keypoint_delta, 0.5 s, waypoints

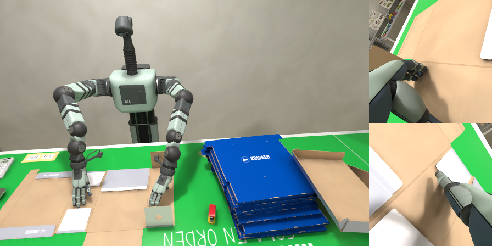R -444 749 666, -1 96 26, 5 26 -96, 23, tips 47 87 63, 22 117 86, 3 129 86, -15 121 82. L -117 760 617, -1 100 -2, 46 3 89, 81, tips 12 21 98, 18 -99 98, 3 -100 99, -11 -100 97. Base. Camera 766, -1 53 85, 100 1 0

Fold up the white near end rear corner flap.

R500488500502513466502501473t500499500i500502497m501499500r500500500 L500510499501498505501502504t501499501m499501501r500500500 B500500500
